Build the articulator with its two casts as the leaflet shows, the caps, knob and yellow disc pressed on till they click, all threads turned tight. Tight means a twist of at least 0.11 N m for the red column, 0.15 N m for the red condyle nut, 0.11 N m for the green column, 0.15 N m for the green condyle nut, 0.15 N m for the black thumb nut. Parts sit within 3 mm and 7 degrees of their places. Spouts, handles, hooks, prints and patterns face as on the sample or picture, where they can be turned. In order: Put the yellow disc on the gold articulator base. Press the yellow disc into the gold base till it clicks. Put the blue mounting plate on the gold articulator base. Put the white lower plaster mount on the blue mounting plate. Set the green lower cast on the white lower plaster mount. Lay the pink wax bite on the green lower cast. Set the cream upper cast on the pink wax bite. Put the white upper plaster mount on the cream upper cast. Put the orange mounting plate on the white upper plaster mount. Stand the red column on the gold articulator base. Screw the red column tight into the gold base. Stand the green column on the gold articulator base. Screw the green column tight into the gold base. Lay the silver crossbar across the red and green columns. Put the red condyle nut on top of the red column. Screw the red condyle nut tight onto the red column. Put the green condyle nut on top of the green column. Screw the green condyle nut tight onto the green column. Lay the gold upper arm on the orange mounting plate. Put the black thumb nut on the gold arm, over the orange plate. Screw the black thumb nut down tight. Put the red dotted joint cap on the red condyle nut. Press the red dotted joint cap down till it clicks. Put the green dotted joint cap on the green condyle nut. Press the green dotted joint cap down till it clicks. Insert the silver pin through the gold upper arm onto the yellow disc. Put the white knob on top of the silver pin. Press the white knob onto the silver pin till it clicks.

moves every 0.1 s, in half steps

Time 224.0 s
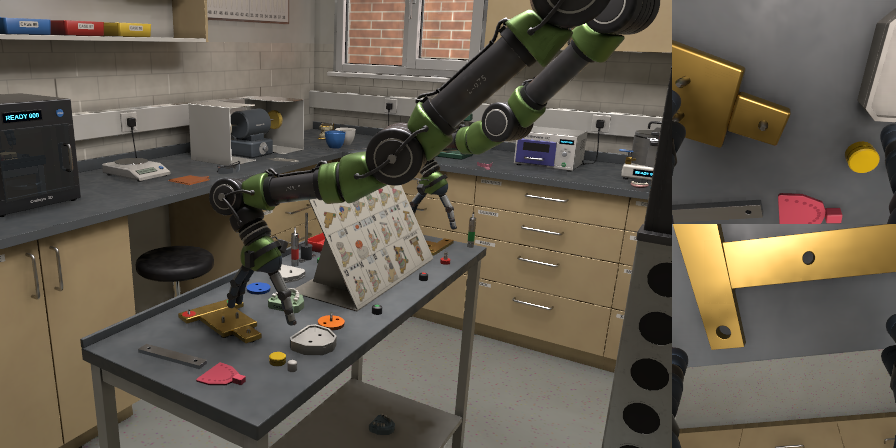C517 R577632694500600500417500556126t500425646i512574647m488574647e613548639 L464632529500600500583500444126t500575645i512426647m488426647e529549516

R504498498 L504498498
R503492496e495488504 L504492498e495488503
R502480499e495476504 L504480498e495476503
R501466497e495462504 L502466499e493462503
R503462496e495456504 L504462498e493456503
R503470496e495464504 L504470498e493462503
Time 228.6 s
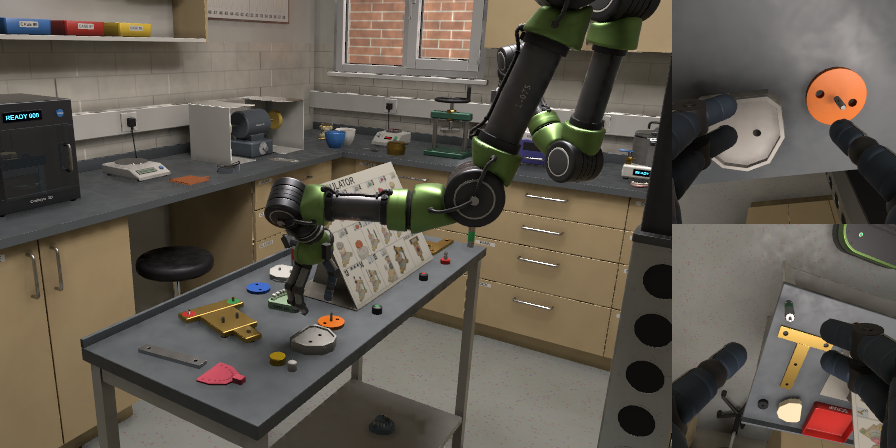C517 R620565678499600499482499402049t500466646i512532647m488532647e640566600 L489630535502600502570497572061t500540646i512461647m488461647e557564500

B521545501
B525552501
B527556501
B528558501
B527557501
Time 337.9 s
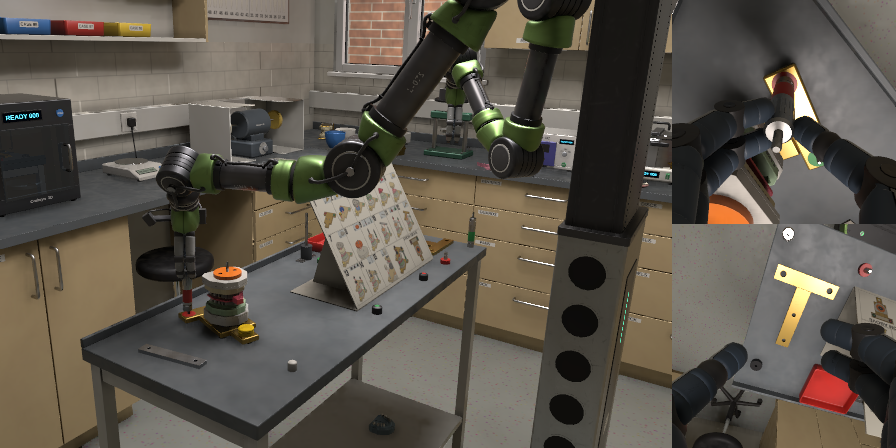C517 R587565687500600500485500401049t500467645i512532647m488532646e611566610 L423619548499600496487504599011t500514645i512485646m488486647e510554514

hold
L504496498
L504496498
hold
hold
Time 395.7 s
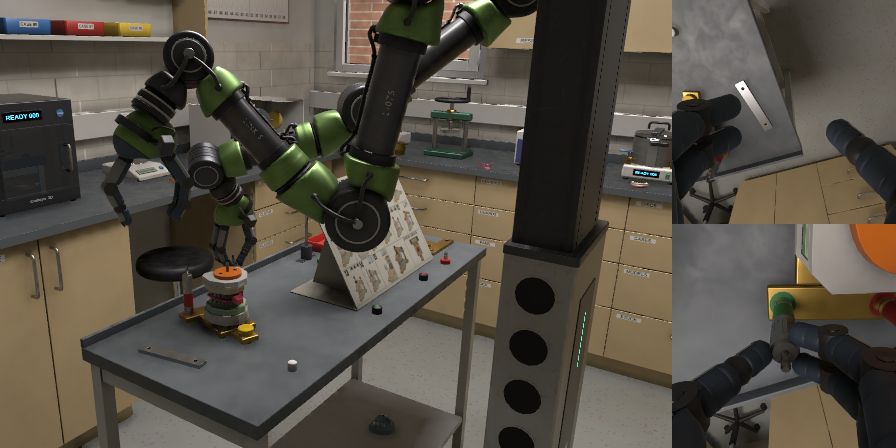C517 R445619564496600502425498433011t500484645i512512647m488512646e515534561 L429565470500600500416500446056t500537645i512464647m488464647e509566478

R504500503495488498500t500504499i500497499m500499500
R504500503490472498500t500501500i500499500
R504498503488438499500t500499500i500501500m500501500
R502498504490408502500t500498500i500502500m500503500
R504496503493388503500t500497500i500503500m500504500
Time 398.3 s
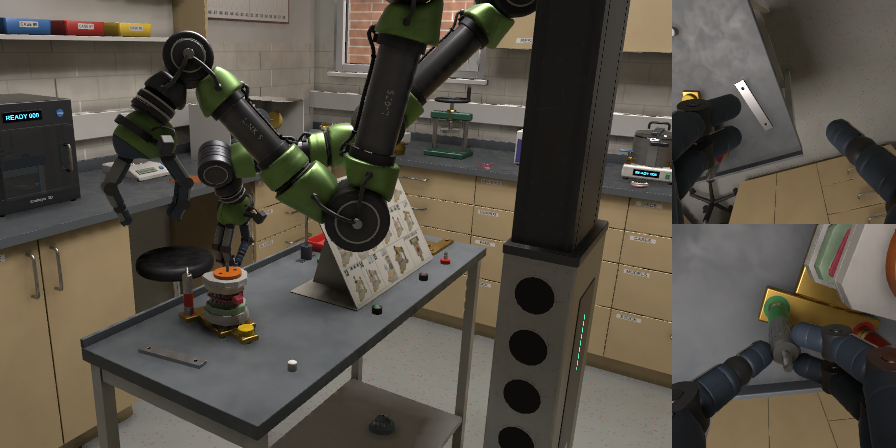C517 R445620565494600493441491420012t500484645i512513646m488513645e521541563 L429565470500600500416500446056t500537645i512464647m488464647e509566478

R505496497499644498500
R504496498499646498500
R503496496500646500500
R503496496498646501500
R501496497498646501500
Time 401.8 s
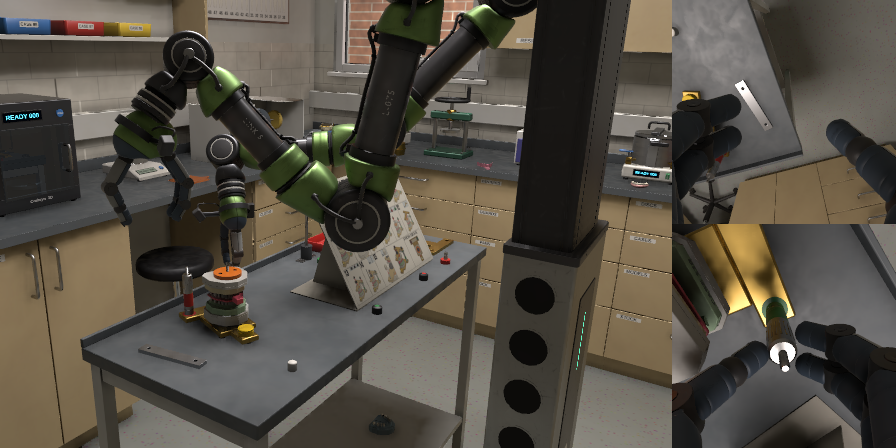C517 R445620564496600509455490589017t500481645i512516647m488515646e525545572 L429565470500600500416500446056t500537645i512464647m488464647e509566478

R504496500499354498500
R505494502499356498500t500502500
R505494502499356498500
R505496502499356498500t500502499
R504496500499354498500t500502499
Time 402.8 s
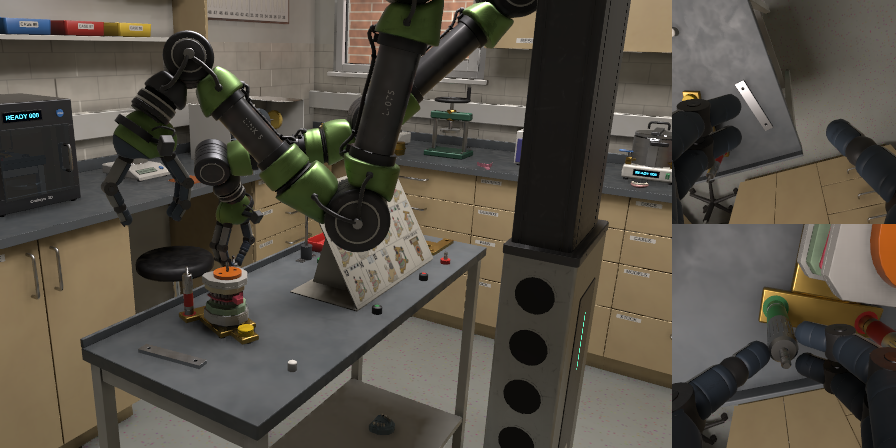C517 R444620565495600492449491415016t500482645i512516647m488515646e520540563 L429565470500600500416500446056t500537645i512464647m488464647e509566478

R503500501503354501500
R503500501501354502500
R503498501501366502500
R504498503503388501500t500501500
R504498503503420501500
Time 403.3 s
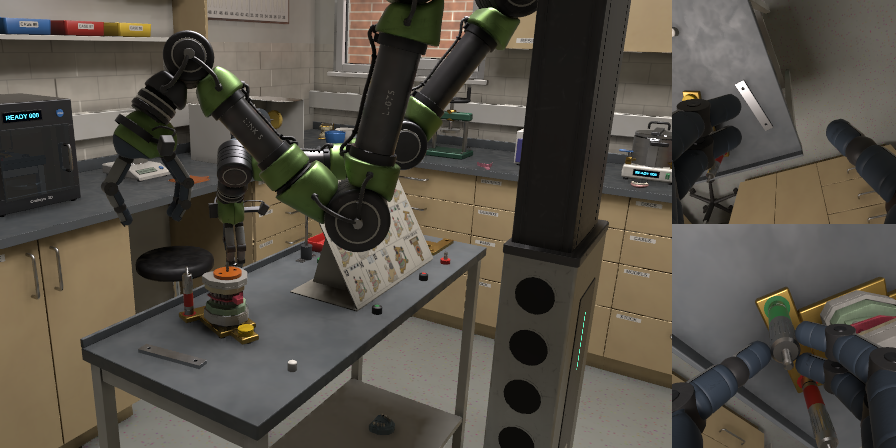C517 R444620565504600492541491409016t500483645i512516647m488515646e534551563 L429565470500600500416500446056t500537645i512464647m488464647e509566478

R503500501501456502500t500500501
R503498501
Rt500499500
hold
R504498500500500500500
R504498500500502500500t500503501i500497500m500498501
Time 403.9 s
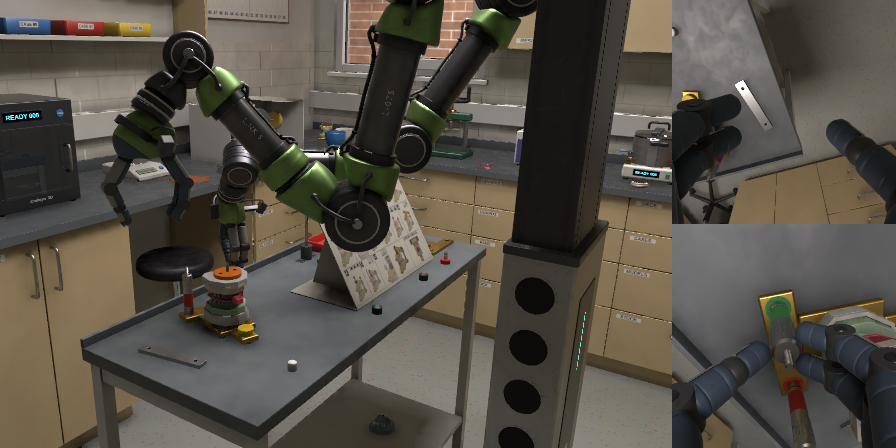C517 R444620565504600493553492415016t500482645i512516647m488515646e537553564 L429565470500600500416500446056t500537645i512464647m488464647e509566478

R504498500500514500500t500501500i500498499m500500501
R503500501500534500500t500505498i500496498m500497499
R504500500500572500500t500503498i500497499
R504500500500606500500t500503499m500498499
R504498500500630500500m500498500
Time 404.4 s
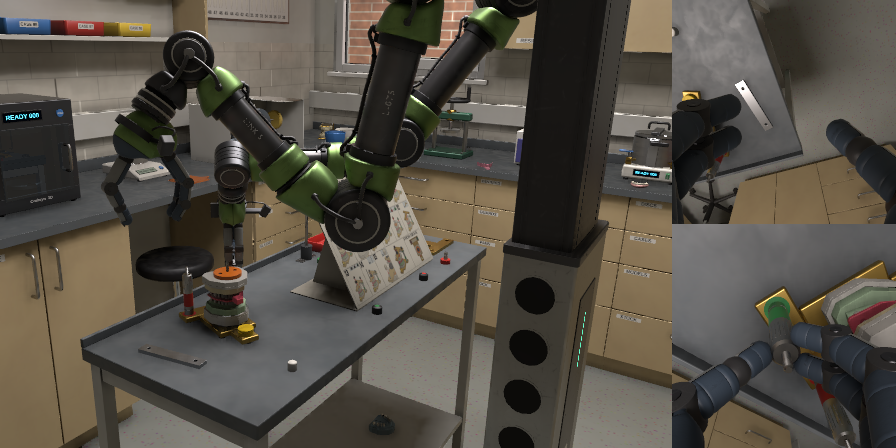C517 R445620564500600491511491401012t500484644i512513646m488513646e533550563 L429565470500600500416500446056t500537645i512464647m488464647e509566478

R504498500500640500500t500503500i500498500
R504498500502644499500t500504499m500497500
R506498499501646497500t500505498i500497499m500497499
R506498499499646498500t500506498
R506498499499646498500i500497499
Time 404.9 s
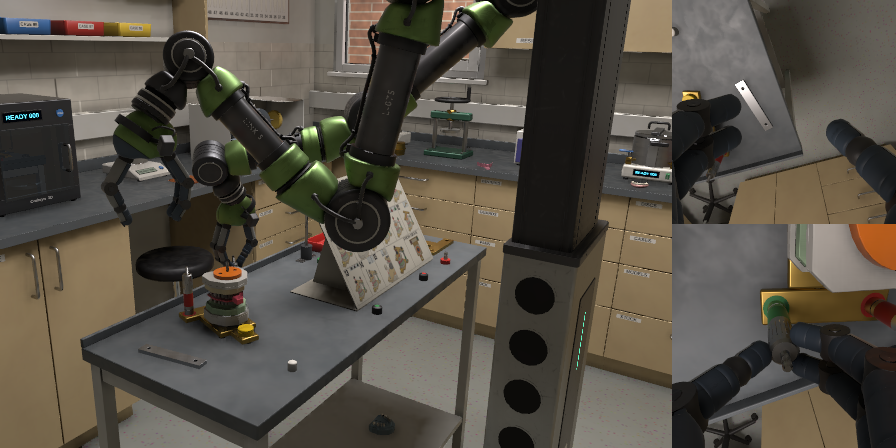C517 R445620564492600495419491442011t500484645i512513646m488511646e519538563 L429565470500600500416500446056t500537645i512464647m488464647e509566478

R505496497499646498500
R505496497499646498500
R504496498497646499500
R503498496497646499500
R501498497498646501500
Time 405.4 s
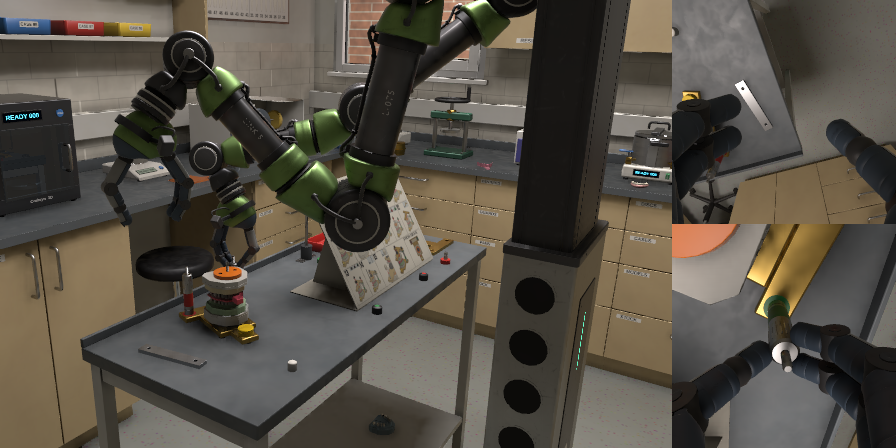C517 R445620564493600505410491543011t500484645i512513646m488511646e515534569 L429565470500600500416500446056t500537645i512464647m488464647e509566478

R501496497498646501500
R499498498496646502500
R499498498496646502500
R499498498497646504500
R498496501499646503500
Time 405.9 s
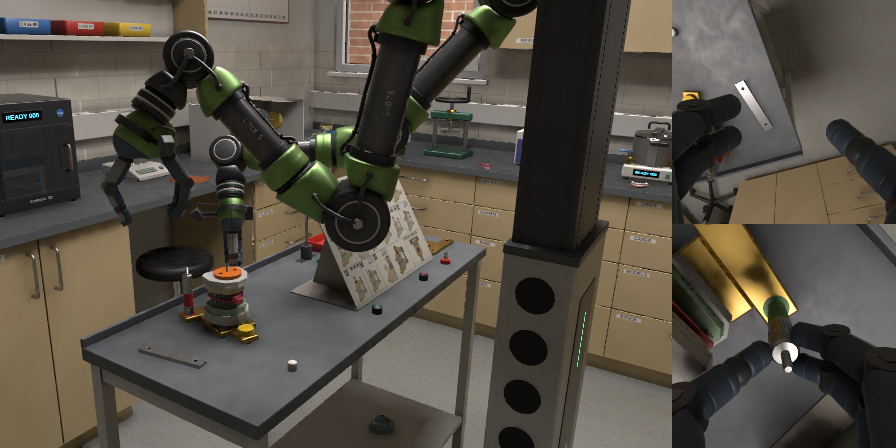C517 R445620564501600510494490599011t500484645i512513646m488511646e527546572 L429565470500600500416500446056t500537645i512464647m488464647e509566478

R499498503499646503500
R499498503499646503500
R499498503500646504500
R499498503500642504500
R499496503500624504500
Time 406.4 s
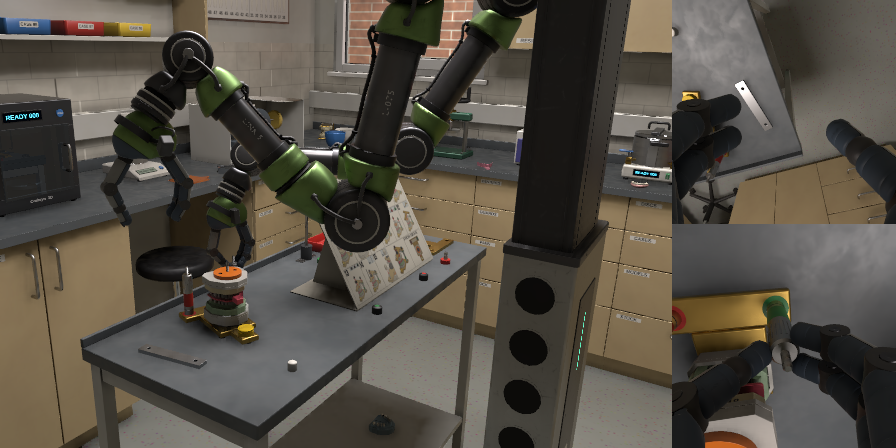C517 R445620564509599505584490554011t500484645i512513646m488511646e540555570 L429565470500600500416500446056t500537645i512464647m488464647e509566478

R499496503500598504500
R502498504500562504500
hold
hold
hold
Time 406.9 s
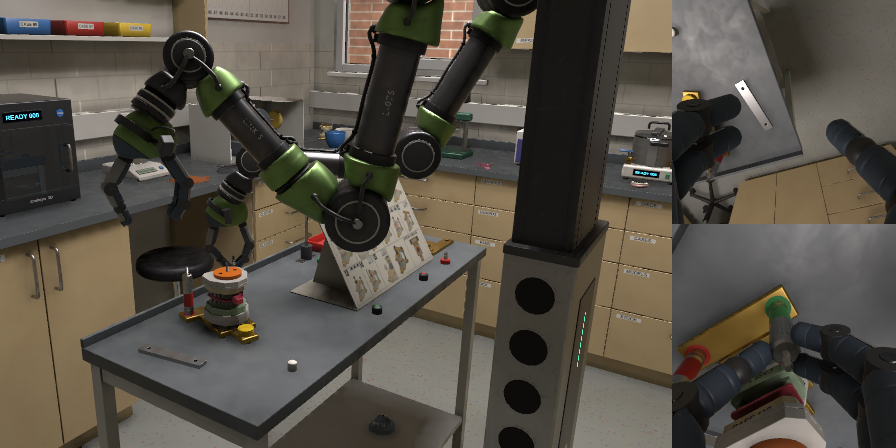C517 R444620564508600501597492521011t500484645i512513646m488512646e544557569 L429565470500600500416500446056t500537645i512464647m488464647e509566478

R502498504502500499500
hold
hold
Rt500504499i500495498
R504496503500492500500t500502499i500498499m500499499
R504496503500478500500t500500499i500500501m500499500
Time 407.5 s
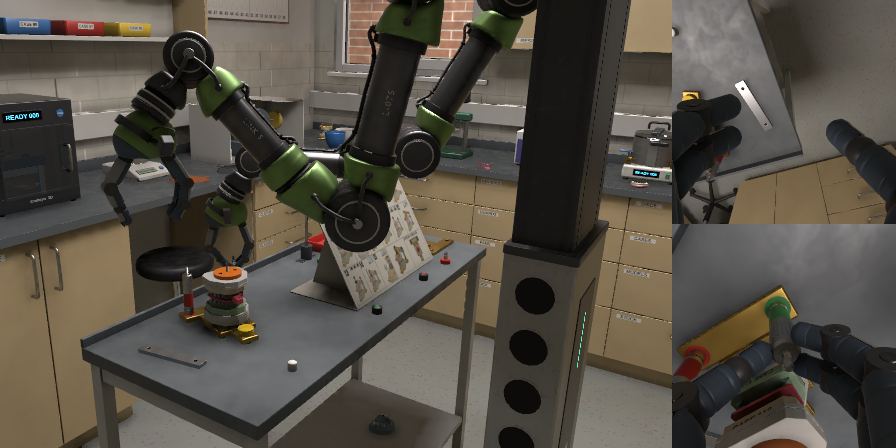C517 R444620564509600501597491522011t500484645i512513646m488512646e543557569 L429565470500600500416500446056t500537645i512464647m488464647e509566478

R504498503500448500500t500499500i500502500m500502500
R504498500500408500500t500498500i500502500m500503500
R504498500500378500500
R504498498498360501500
R504496498498356501500
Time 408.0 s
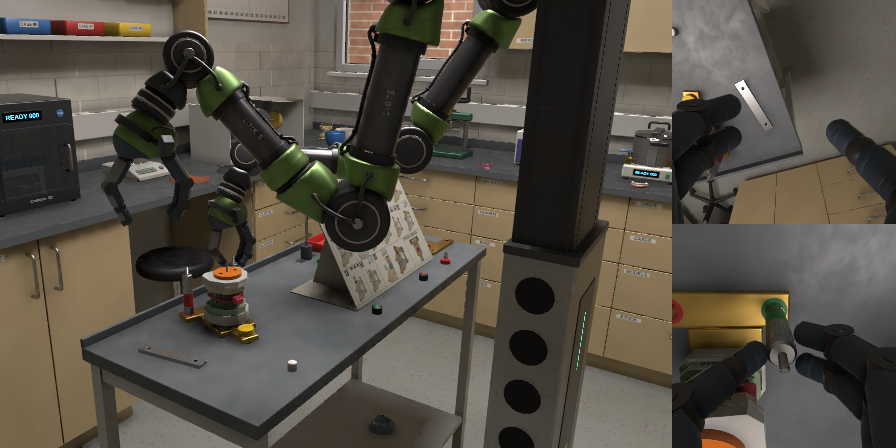C517 R445620564507599507564490576017t500481645i512515646m488515646e539554571 L429565470500600500416500446056t500537645i512464647m488464647e509566478

R503494496496354502500
R504494498498354501500t500502499
R504494498498356501500
R504496500497356499500
R504496500497356499500
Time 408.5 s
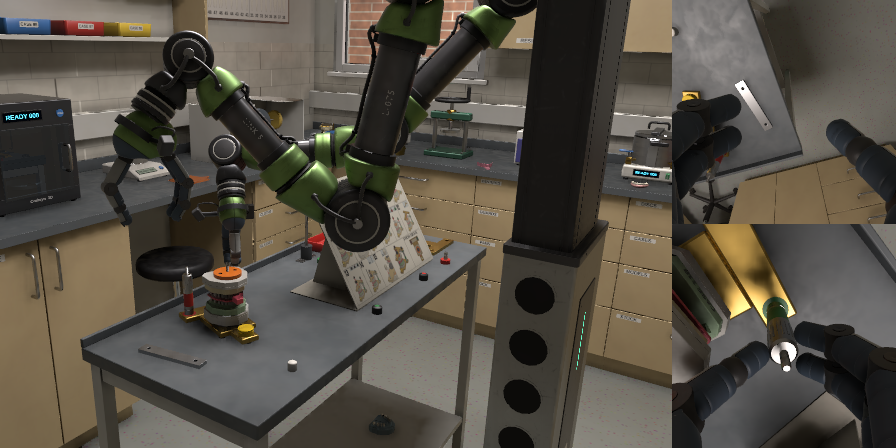C517 R445620564497600509465490593017t500482644i512515646m488515646e525545572 L429565470500600500416500446056t500537645i512464647m488464647e509566478

R505496502499354498500t500501500
R505494502499354498500
R505494502499356498500
R505496502499356498500t500502500
R504498500500356500500
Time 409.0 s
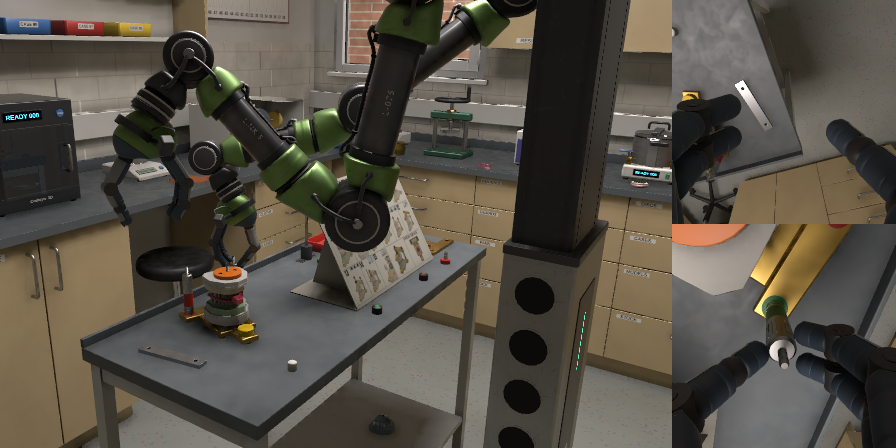C517 R445620564491600501401491514017t500481645i512515646m488515646e514534568 L429565470500600500416500446056t500537645i512464647m488464647e509566478

R504498500500354500500
R505498502502354499500
R504498503502354499500
R504500503502356499500
R503500501502356499500
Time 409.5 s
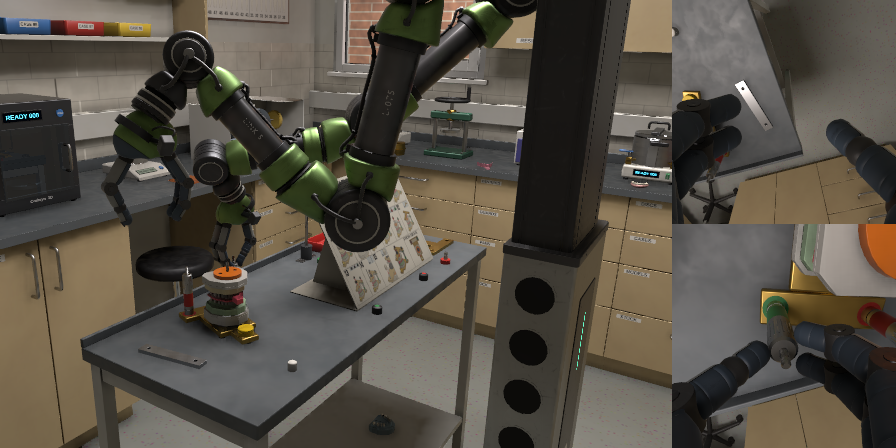C517 R444620564494600492440490420016t500482645i512515646m488515646e521540563 L429565470500600500416500446056t500537645i512464647m488464647e509566478

R503500501503356501500
R503500501503354501500
R504498503503366501500
R504498503503386501500
R504498503501420502500
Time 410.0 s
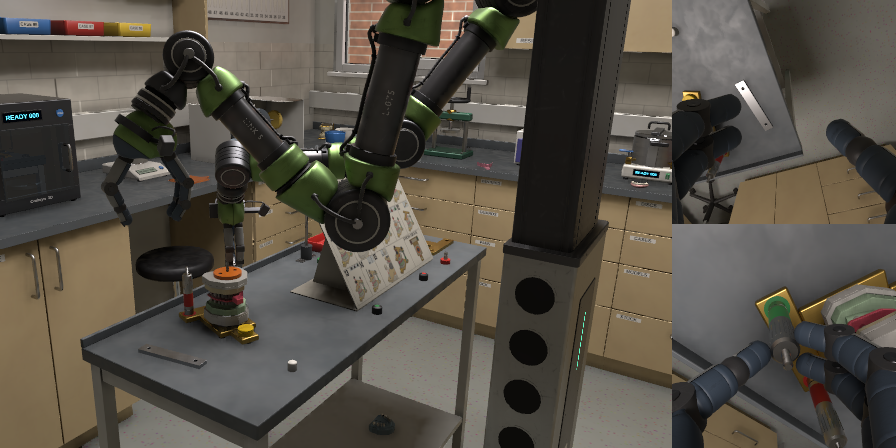C517 R444620564503600492535491407016t500483645i512515646m488515646e534551563 L429565470500600500416500446056t500537645i512464647m488464647e509566478

R503500501501456502500t500499500
hold
Rt500501500
Rt500501500
hold
R504498500500502500500t500502501i500498500m500498501
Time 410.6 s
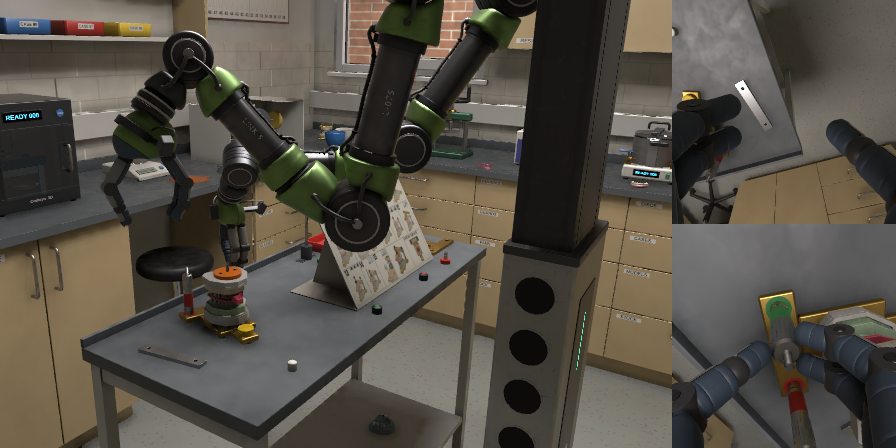C517 R444620565504600493553492415015t500483645i512515646m488515646e537553564 L429565470500600500416500446056t500537645i512464647m488464647e509566478

R504498500500514500500t500501500m500500501
R504498500500534500500t500504498i500496499m500497499
R504498500498572501500t500505498i500496499
R504498500498606501500t500504499m500497499
R504498500500630500500
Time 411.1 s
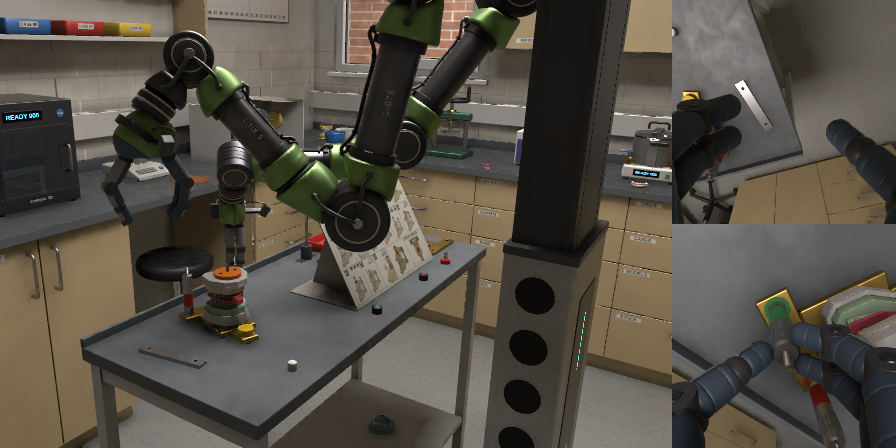C517 R445620564501600491520491403012t500484645i512513646m488514646e533550563 L429565470500600500416500446056t500537645i512464647m488464647e509566478

R504498500501642497500t500504499
R504498500501646497500t500505498
R504498500501646497500t500506498m500498499
R504498500500644500500i500497499
R504496500500644500500
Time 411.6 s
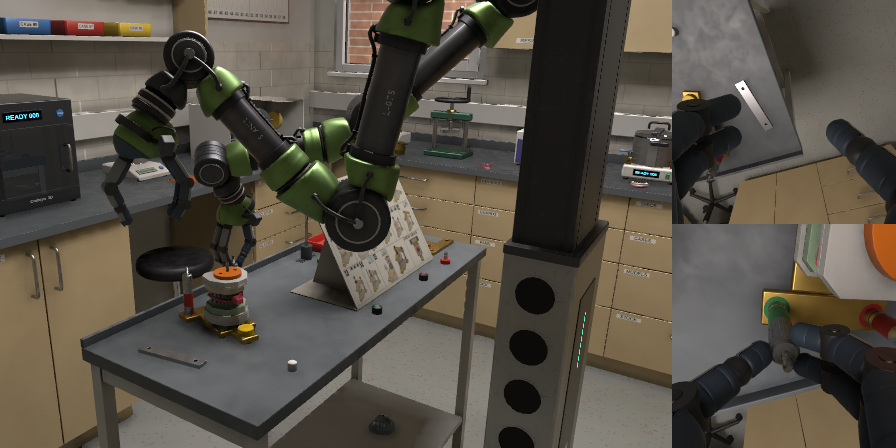C517 R445620564493600495426491434011t500484645i512512646m488513646e518538563 L429565470500600500416500446056t500537645i512464647m488464647e509566478

R504496498499646498500
R504496498499646498500
R504498498497646499500
R502498499498646501500
R502498499498646501500
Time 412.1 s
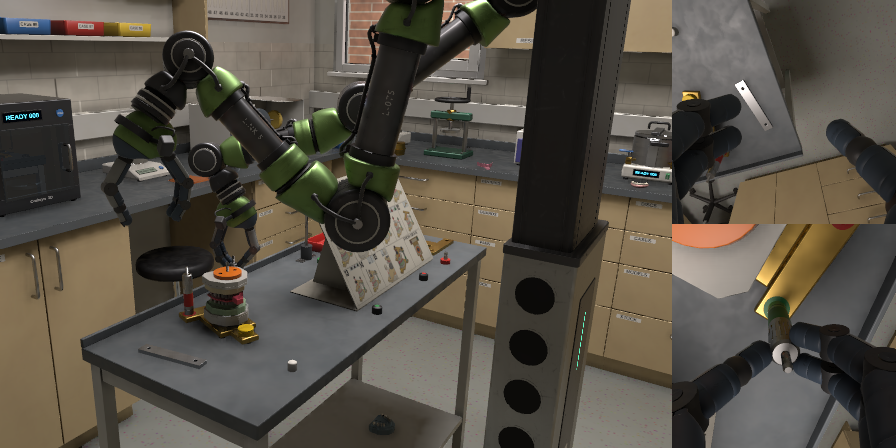C517 R445620564492600504406491533011t500484645i512512646m488513646e515535569 L429565470500600500416500446056t500537645i512464647m488464647e509566478

R502498499498646501500
R500498500496646502500
R500498500496646502500
R500498500496646502500
R500498500498648501500
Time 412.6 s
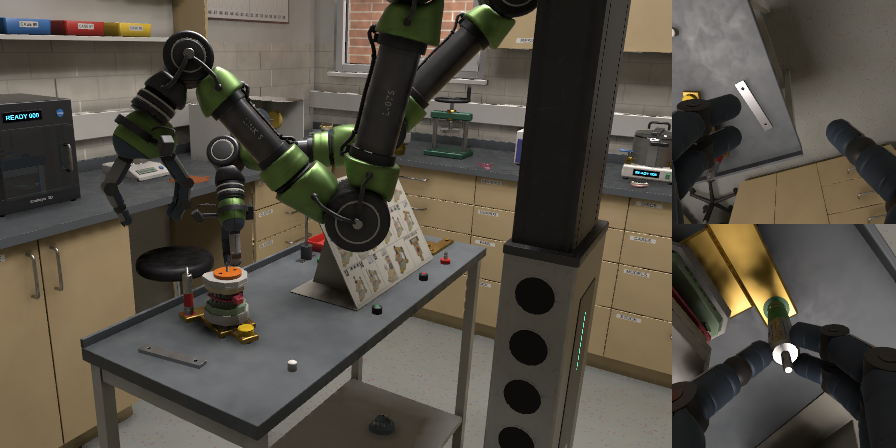C517 R445620564500600510483490598012t500484645i512512646m488513646e527546572 L429565470500600500416500446056t500537645i512464647m488464647e509566478

R501498502499648503500
R501498502499646503500
R501498502500646504500
R502498504500642504500
R502498504500624504500
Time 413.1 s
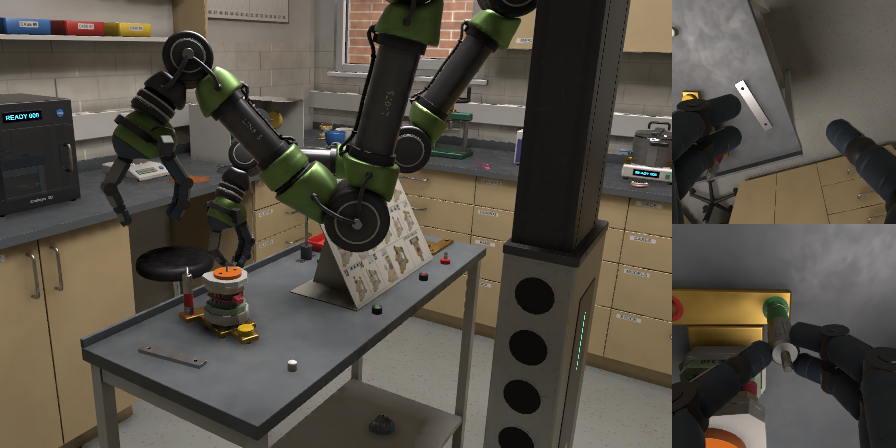C517 R444620564509599506578490562012t500484645i512512646m488513646e540555570 L429565470500600500416500446056t500537645i512464647m488464647e509566478

R501498502500600504500
R501498502500564504500
hold
hold
hold
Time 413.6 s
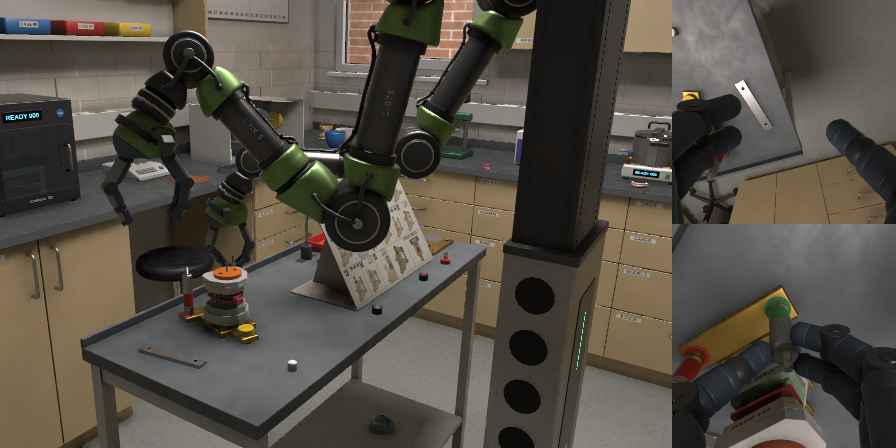C517 R444620564508600501597492521011t500484645i512513646m488513646e543557569 L429565470500600500416500446056t500537645i512464647m488464647e509566478

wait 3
R504496503
hold
hold
R504498503500486500500t500504499i500497499m500498500
R505498502500466500500t500501500i500499500m500499500
R505498502502428499500t500499500i500501500m500501500
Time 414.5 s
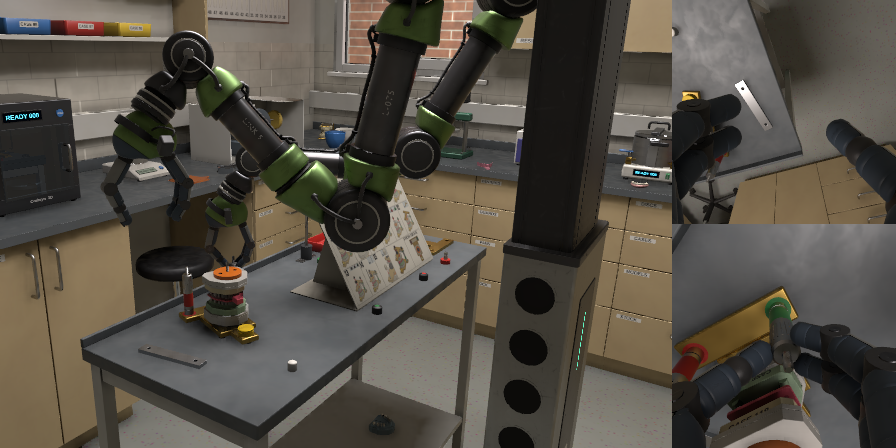C517 R444620564508600502596492528012t500484645i512513646m488513646e543557569 L429565470500600500416500446056t500537645i512464647m488464647e509566478

R506498499502392499500t500498500i500502500m500502500
R506498499500368500500
R505498497497358499500i500502500
R504496498497356499500
R504494498497354499500t500502499
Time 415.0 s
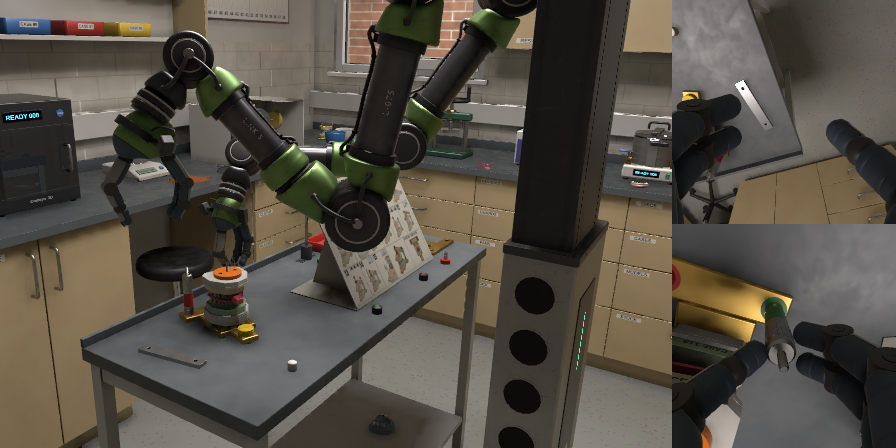C517 R445620564505599509547490588018t500480646i512515646m488515646e535552572 L429565470500600500416500446056t500537645i512464647m488464647e509566478

R504494498496354502500t500503499
R504494498497354499500
R504494500497356499500t500503499
R505494502499356498500
R505496502499356498500
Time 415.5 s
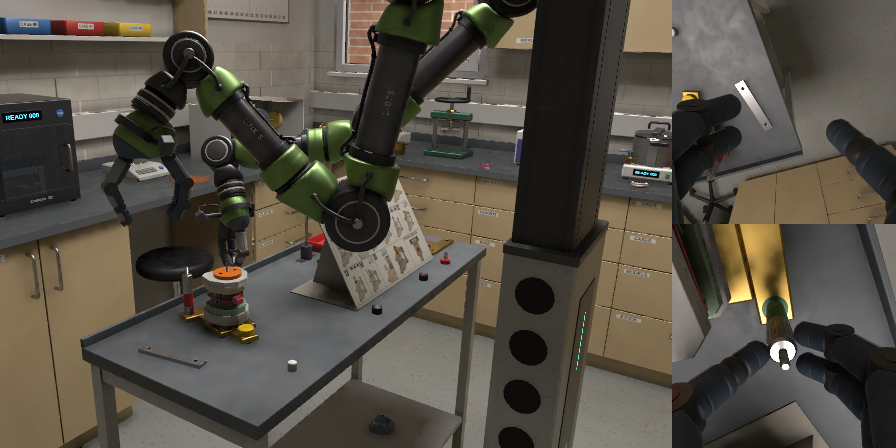C517 R445620564494600508437491577017t500482645i512515646m488515646e521541571 L429565470500600500416500446056t500537645i512464647m488464647e509566478

R505496502499354498500
R505496502499354498500
R505496502499356498500
R504498500500356500500t500502499
R503498501500356500500
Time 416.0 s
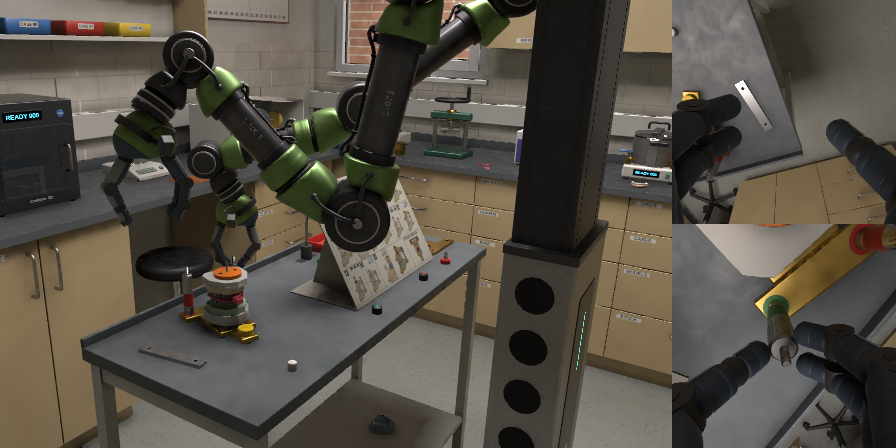C517 R445620565491600498402491482016t500482645i512515646m488515646e515534566 L429565470500600500416500446056t500537645i512464647m488464647e509566478

R504498500502354499500
R504498503502354499500
R504500503502354499500
R504500503502356499500
R503500501503356501500t500501500
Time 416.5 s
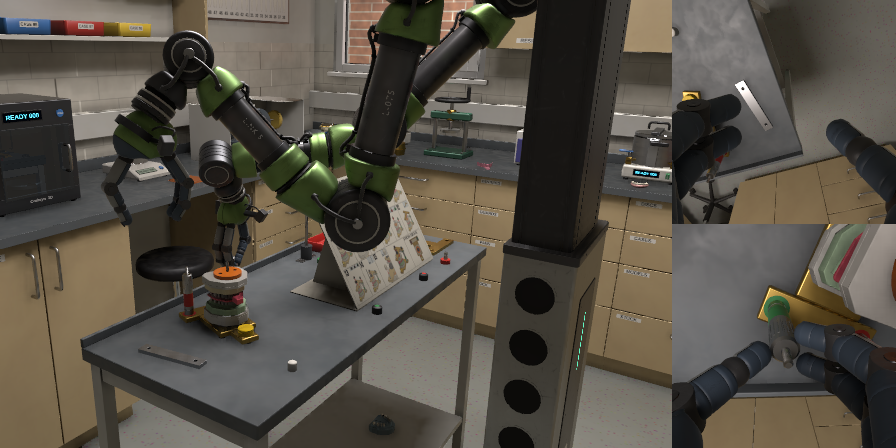C517 R444620565497600491468491406015t500483644i512515646m488515646e525544563 L429565470500600500416500446056t500537645i512464647m488464647e509566478

R503500501501358502500
R504498503501376502500
R504498503503402501500t500500501
R504498503503438501500
hold
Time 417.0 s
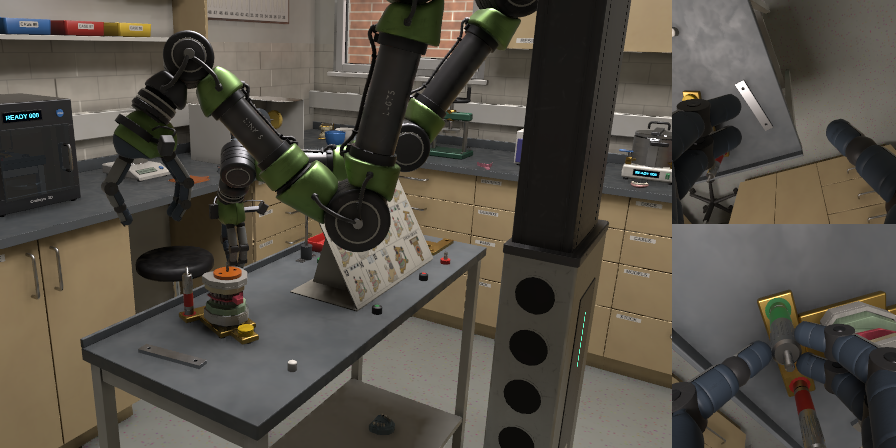C517 R444620565504600492546491412015t500483645i512515646m488515646e536553564 L429565470500600500416500446056t500537645i512464647m488464647e509566478

hold
hold
hold
hold
R504498500498514501500t500501500
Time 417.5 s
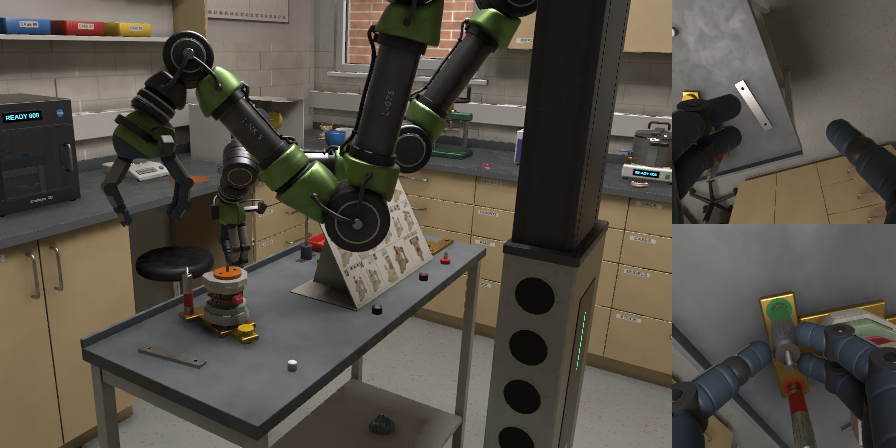C517 R444620565505600493552492415016t500483645i512515646m488515646e537553564 L429565470500600500416500446056t500537645i512464647m488464647e509566478

R504498500498534501500t500505498i500497499m500497499
R504498500500572500500t500506498i500496499m500496499
R504500500500608500500t500503499i500498500m500498500
R504498500500632500500t500501500
R504498500500642500500
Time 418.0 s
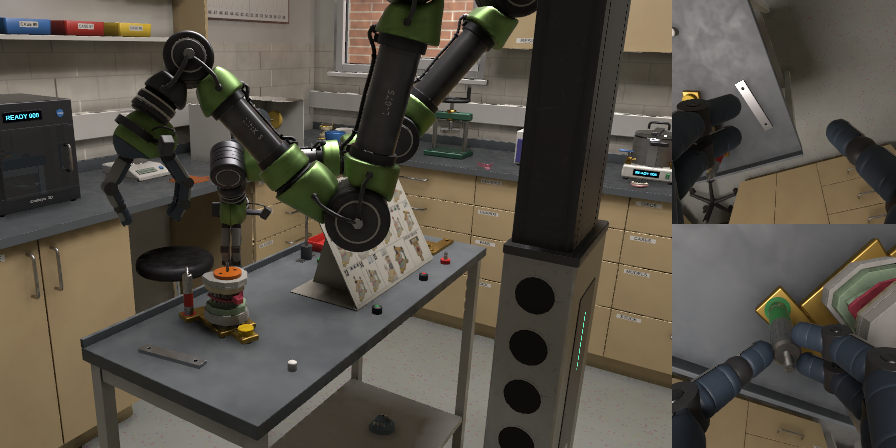C517 R445620565498600491490490401013t500485645i512514646m488515646e530548563 L429565470500600500416500446056t500537645i512464647m488464647e509566478

R504498500502644499500t500502499m500498499
R506498499501644497500t500503499i500498499
R506498499501644497500t500504499m500498499
R506498499499644498500t500505499i500497499
R505496497499646498500
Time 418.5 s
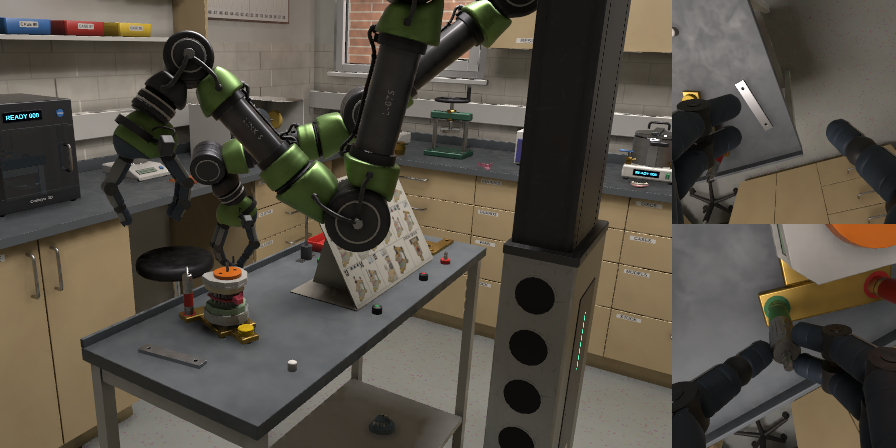C517 R445620565491600497409491460012t500485645i512514646m488513645e516536564 L429565470500600500416500446056t500537645i512464647m488464647e509566478

R504496498499646498500
R504496498497646499500
R502498499498646501500t500505498
R502498499498646501500
R500498500498646501500
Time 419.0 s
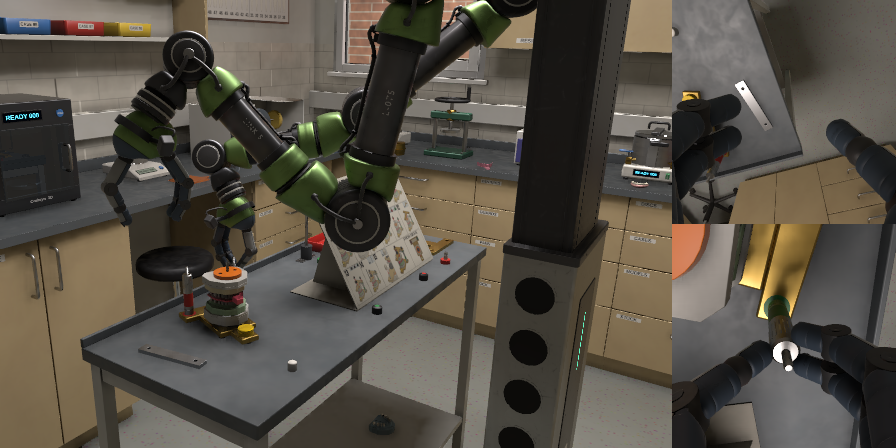C517 R445620564494600507421491561012t500484645i512513646m488513645e517537570 L429565470500600500416500446056t500537645i512464647m488464647e509566478

R500498500498646501500m500499500
R500498500496646502500
R498498501497646504500
R499498503499646503500
R499498503499646503500
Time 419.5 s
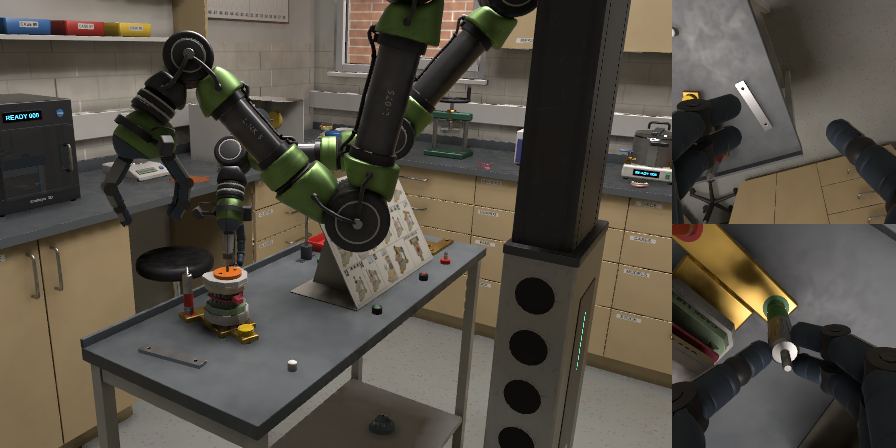C517 R445620564503600509515490598012t500484645i512513646m488512645e530549572 L429565470500600500416500446056t500537645i512464647m488464647e509566478

R499498503499646503500i500498499
R500498504500646504500
R500498504500644504500
R500498504500626504500
R500498504500600504500
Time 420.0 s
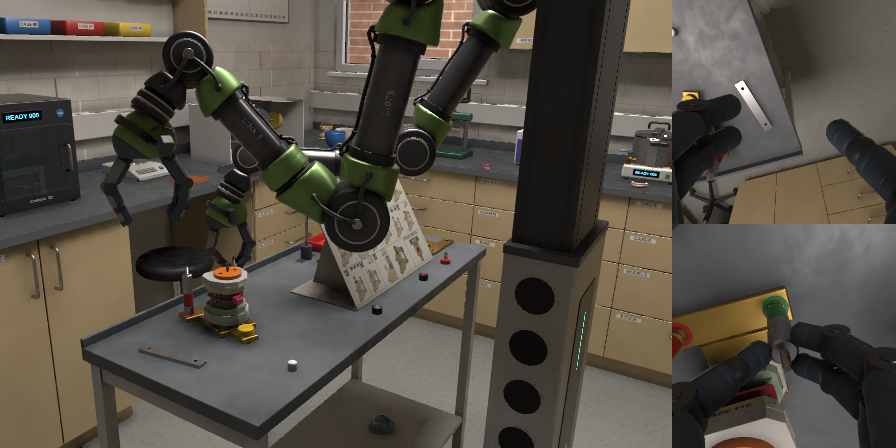C517 R445620564510600502591490540012t500483645i512513646m488512645e541556570 L429565470500600500416500446056t500537645i512464647m488464647e509566478

R502498504502562504500
hold
hold
hold
hold
R504498503501486502500t500504499
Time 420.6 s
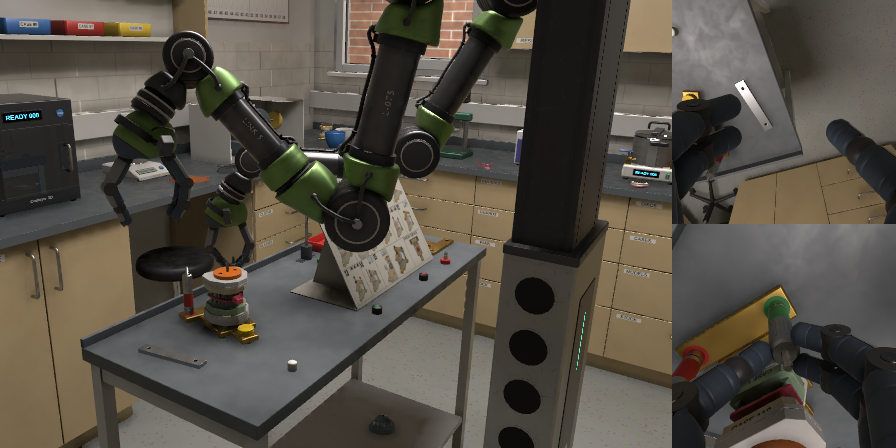C517 R444620564509600501597491521012t500484645i512513646m488512646e543557569 L429565470500600500416500446056t500537645i512464647m488464647e509566478

R504498503501466502500t500501500i500499500
R504498503501428502500t500499500i500501500m500501500
R505498502501392502500t500498500i500502500m500502500
R504498500501368502500
R504496498499358503500
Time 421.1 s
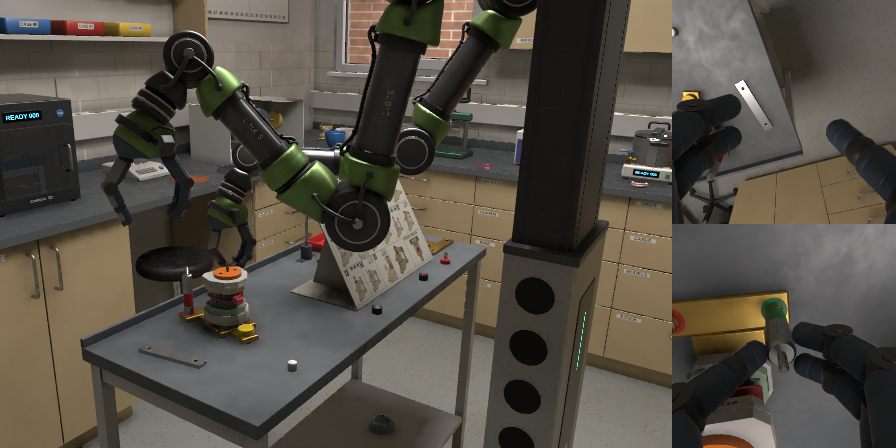C517 R445620564507600507572490569017t500480646i512514646m488514646e540555571 L429565470500600500416500446056t500537645i512464647m488464647e509566478

R504496498498354501500
R502494499498354501500t500502499
R503494501497354499500
R503494501497356499500t500502499
R504496500497356499500
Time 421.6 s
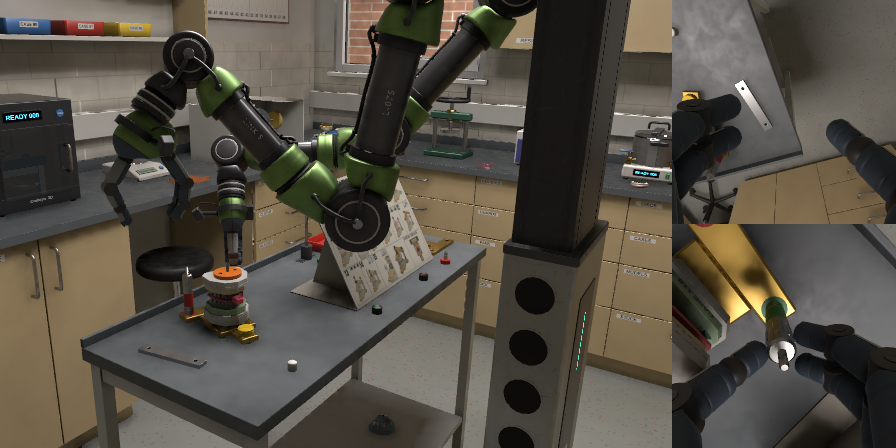C517 R445620564498600509475490596017t500481645i512515646m488514646e527546572 L429565470500600500416500446056t500537645i512464647m488464647e509566478

R504496500497356499500
R507496501499354498500
R507494501499354498500
R504496500499354498500t500502500
R504496500499356498500
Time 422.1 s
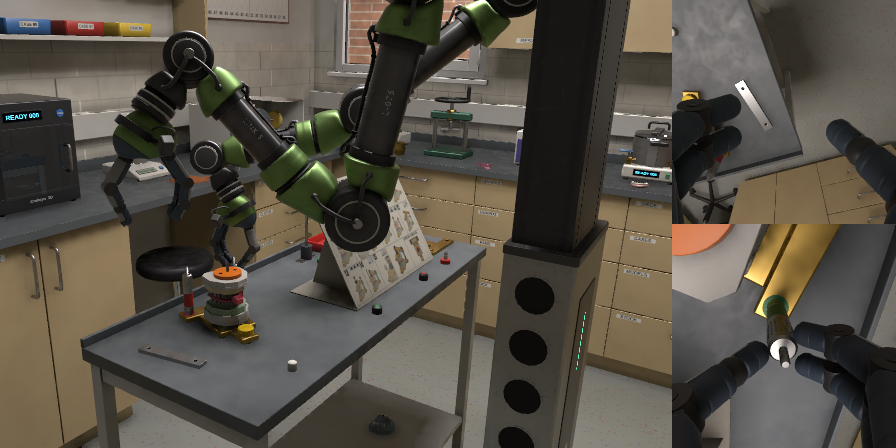C517 R445620565491600502403491524016t500482645i512515646m488514646e515534569 L429565470500600500416500446056t500537645i512464647m488464647e509566478

R504496500500356500500
R505498502502356499500
R505498502502354499500
R504498503502354499500
R504500503502354499500
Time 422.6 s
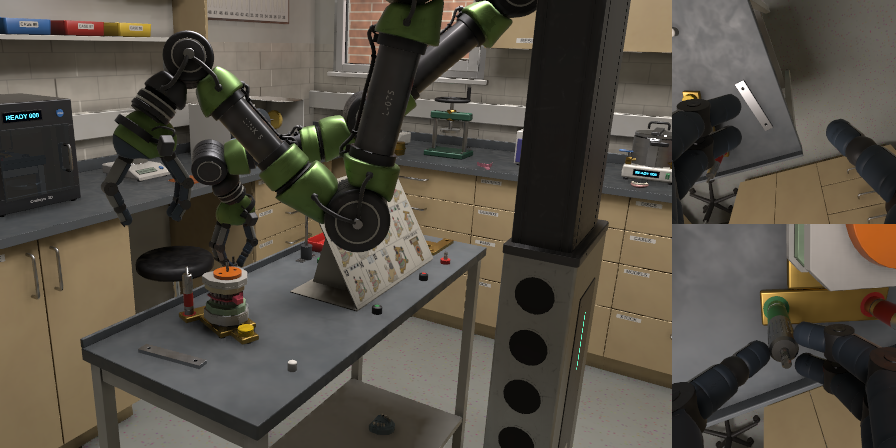C517 R445620564494600493432491427016t500482645i512515646m488514646e519539563 L429565470500600500416500446056t500537645i512464647m488464647e509566478

R504500503502356499500t500501499
R503500501503356501500
R503500501501360502500
R504500503501376502500
R504498503501400502500t500499500
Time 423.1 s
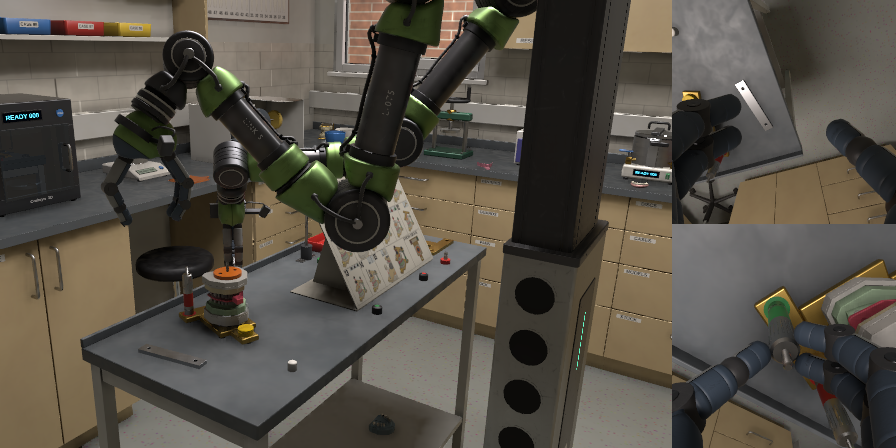C517 R444620565503600491528491404015t500483644i512515646m488514646e533551563 L429565470500600500416500446056t500537645i512464647m488464647e509566478

R504498503501438502500
Rt500500501
hold
R503498501500498500500
hold
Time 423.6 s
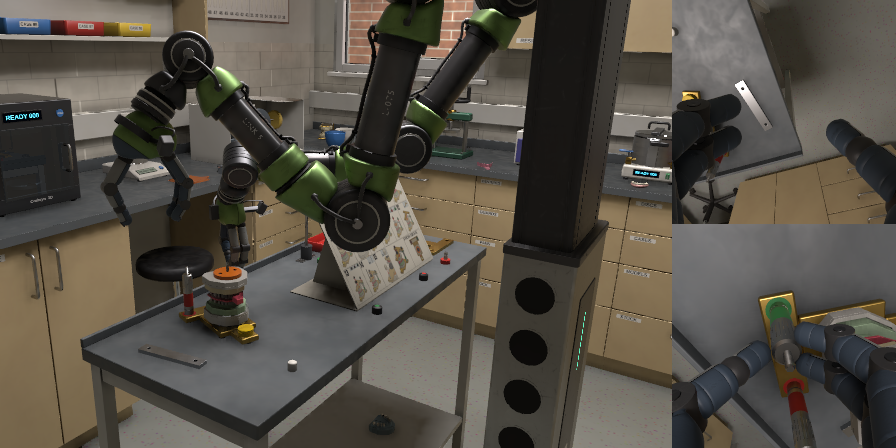C517 R444620565504600493553491416016t500483645i512515646m488515646e537553564 L429565470500600500416500446056t500537645i512464647m488464647e509566478

hold
hold
R504498500500514500500t500501500i500501501m500501501
R504500500500534500500t500504499i500498500m500499500
R504500500500572500500t500506498i500496499m500497499
R504500500500608500500
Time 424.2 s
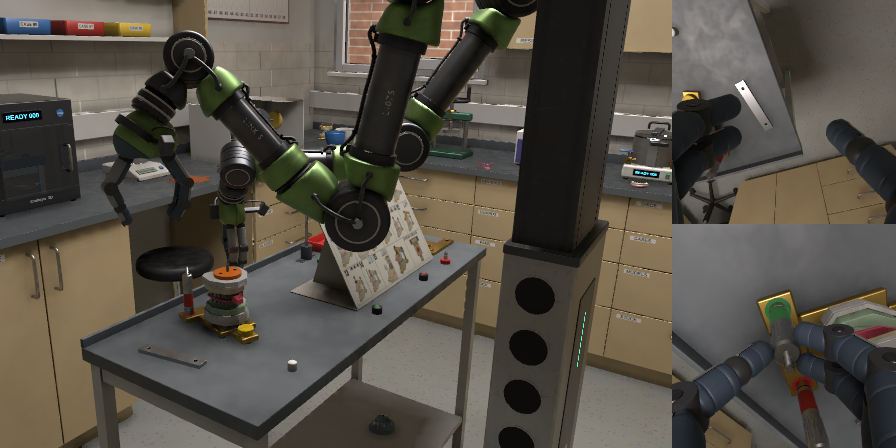C517 R445620565504600492543491410014t500484645i512515646m488515646e535552563 L429565470500600500416500446056t500537645i512464647m488464647e509566478

R504498500500632500500t500503499i500498499
R506498499502642499500i500499500
R506498499502644499500t500504499
R504496500502644499500i500498500
R504496500499644498500t500505498i500497499m500498500
